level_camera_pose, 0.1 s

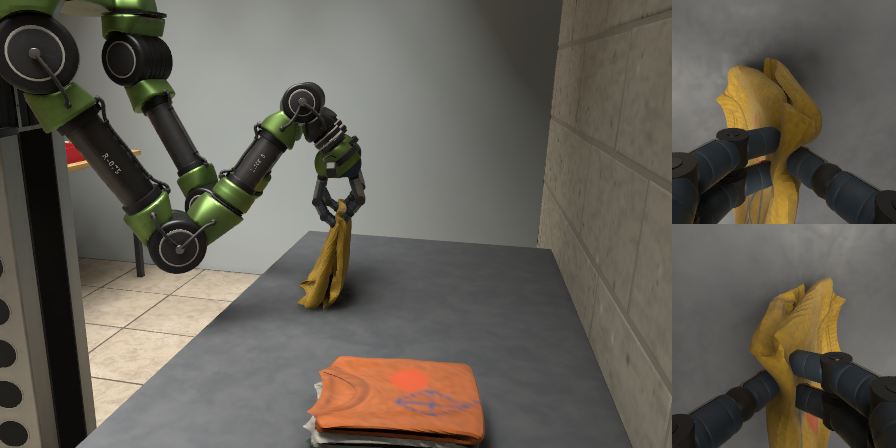R 8 284 1099, 2 100 3, -100 2 7, 4, tips 0 -10 144, 12 11 146, -12 11 146. L 13 282 1221, 3 100 -4, 100 -3 3, 3, tips 0 10 143, 12 -10 145, -12 -10 145. Base. Camera 1268, 0 26 97, 100 -1 0
R502571525502600503400502507004t500500500i500500500m500500500 L503571555503600496600497503003t500500500i500500500m500500500 B500500500

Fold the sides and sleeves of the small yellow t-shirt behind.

R501563525507600503400507507000t500507497i500494498m500493498 L503563555508600497600492503000t500495498i500505498m500505498
